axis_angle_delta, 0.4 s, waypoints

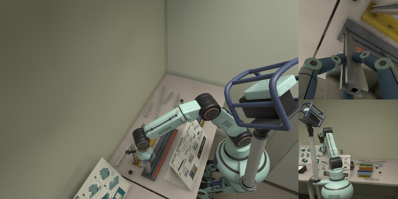R 465 259 226, 0 -4 -100, -18 -98 4, 14, tips 0 -13 146, 14 8 147, -15 8 147. Base. Camera 229 728 1266, 24 -65 -72, -96 -27 -8

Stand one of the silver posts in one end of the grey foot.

position: 0.0 0.0 -3.5; rotation: 0.54 -0.83 0.17 0.2; gripper: 0.1; thumb: 0.0 0.5 -0.2; index: -1.8 -0.4 -0.9; middle: 1.8 -0.6 -0.9
base: 0.0 0.0 0.0
